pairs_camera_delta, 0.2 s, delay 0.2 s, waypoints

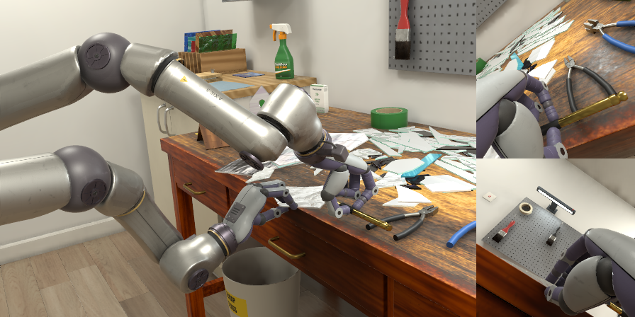R 93 97 1038, 80 8 59, 18 -98 -10, 0, tips 17 46 135, 23 62 138, 6 63 137, -12 58 133. L 203 104 908, 11 95 30, -77 27 -58, 0, tips 17 -39 114, 24 -61 114, 5 -31 80, -11 -28 71. Camera 392, -8 -96 -28

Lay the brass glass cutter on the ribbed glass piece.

R: position x=+0 y=+0 z=+0 rotation rx=-0.1 ry=+0.0 rz=+0.1 thumb thumb_x=+2 thumb_y=+14 thumb_z=-6 index index_x=-1 index_y=-9 index_z=-3 middle middle_x=+0 middle_y=-4 middle_z=-2 ring ring_x=+0 ring_y=+1 ring_z=+0 | L: position x=-3 y=-21 z=+49 rotation rx=+0.6 ry=+5.4 rz=+1.6 thumb thumb_x=+1 thumb_y=-8 thumb_z=-5 index index_x=-1 index_y=+8 index_z=-5 middle middle_x=+0 middle_y=-1 middle_z=-2 ring ring_x=+0 ring_y=+0 ring_z=+0
